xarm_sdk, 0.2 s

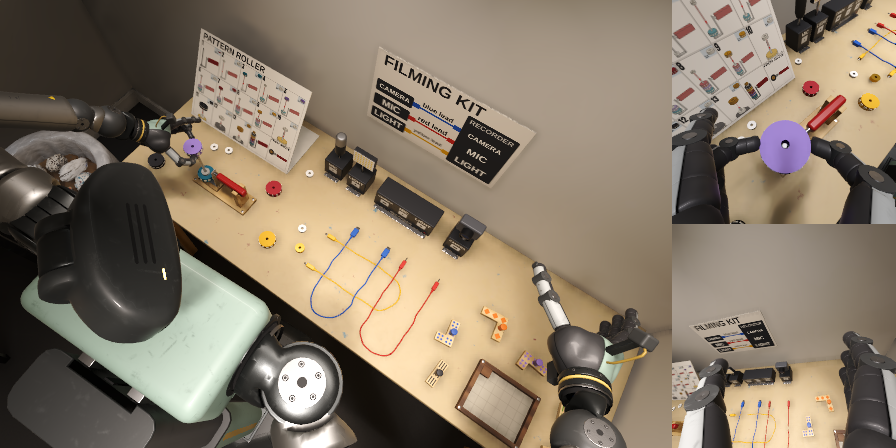R 399 -535 601, 92 9 -39, 2 -98 -20, 126, tips 0 -75 145, 23 74 147, 0 74 147, -23 74 147. L 454 397 191, 50 -49 -71, -74 -66 -7, 49, tips 0 36 134, 23 -80 144, 0 -31 131, -23 -84 143. Base. Camera 64 -264 1217, 36 17 -92, 52 -86 4
right.set_servo_cartesian([399.2, -534.9, 600.6, -153.4, -64.1, -23.3])
right.set_gripper_position(850)
right.move_thumb(0.0, -75.3, 145.1)
right.move_index(23.0, 73.6, 146.7)
right.move_middle(0.0, 73.6, 146.7)
right.move_ring(-23.0, 73.6, 146.7)
left.set_servo_cartesian([454.2, 396.9, 191.1, -174.1, -44.1, -52.4])
left.set_gripper_position(332)
left.move_thumb(0.0, 35.7, 134.1)
left.move_index(23.0, -80.3, 144.5)
left.move_middle(0.0, -31.3, 131.3)
left.move_ring(-23.0, -83.8, 143.2)
base.move(0.0, 0.0, 0.0)

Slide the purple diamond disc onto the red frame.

left.set_servo_cartesian([455.5, 395.8, 188.6, -176.4, -44.9, -50.8])
left.set_gripper_position(230)
left.move_thumb(0.0, 29.7, 132.7)
left.move_index(23.0, -79.9, 144.6)
left.move_middle(0.0, -23.5, 128.9)
left.move_ring(-23.0, -87.7, 140.3)
base.move(-0.1, 0.0, 0.0)
